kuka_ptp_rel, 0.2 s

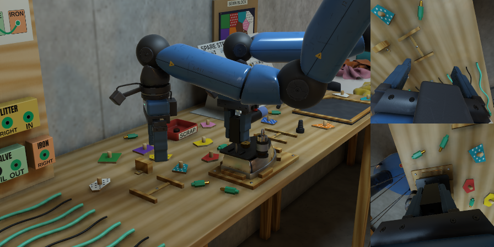R joints -49 38 53 0 -91 127, 453 213 127, -1 0 -100, 98 20 -1, 34. L joints 29 19 87 0 -105 -147, 488 442 142, 0 0 -100, -88 48 0, 94. Torso joints 845. Base. Camera -308 1007 536, 73 -60 -33, -64 -77 -2

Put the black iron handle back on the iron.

R: PTP_REL {A1 -0.06, A2 0.25, A3 -1.34, A4 -0.01, A5 1.10, A6 0.05}
R: GRIP(24.2)
L: PTP_REL {A1 0.02, A2 -0.03, A3 0.06, A4 0.01, A5 -0.02, A6 -0.01}
